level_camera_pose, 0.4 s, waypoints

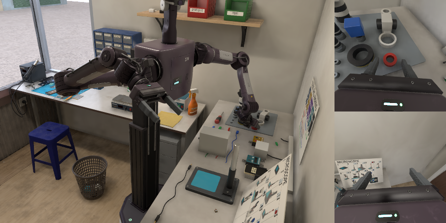R 12 377 709, 66 42 -62, -60 -19 -78, 110. L 604 868 1506, 57 64 52, 68 0 -73, 64. Base. Camera 904, 1 46 89, 100 -3 0
R503594427566542438440481422110 L651717627557564552568500427064 B500500500

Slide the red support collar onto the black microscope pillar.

R503594428 L654721630557564552568500426064
